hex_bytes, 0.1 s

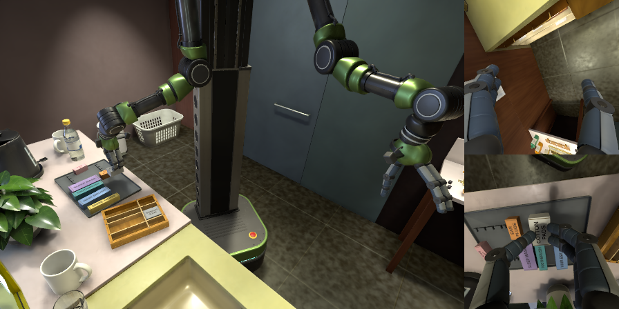R -446 618 840, 0 100 1, 74 1 -67, 18, tips 0 -18 145, 12 17 147, -12 17 147. L 470 406 469, 17 88 -45, -31 48 82, 126, tips 0 75 145, 12 -74 147, -12 -74 147. Base. Camera 711, 3 54 84, 100 -6 0

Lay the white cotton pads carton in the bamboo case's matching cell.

8138F67F7803801854FA8800800800800800800800800800800800800800800800000800800800800800800800800800800800800
